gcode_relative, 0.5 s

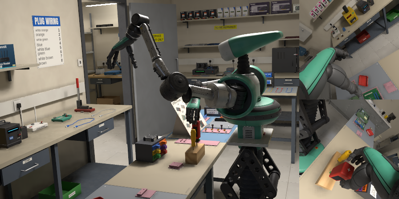R 330 -283 227, 0 0 -100, -1 100 0, 60, tips 15 9 125, 21 84 125, 4 84 125, -12 85 122, -28 87 109. L 482 331 624, 0 0 -100, -100 1 0, 96, tips 15 12 123, 21 -106 124, 4 -106 125, -13 -107 122, -28 -104 102. Base. Camera -283 1816 763, 39 -90 -18, -92 -39 -6

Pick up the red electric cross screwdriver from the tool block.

T1 G91 G1 X-0.5 Y0.2 Z-51.7 A-0.1 B0.4 C0.0 S60.2
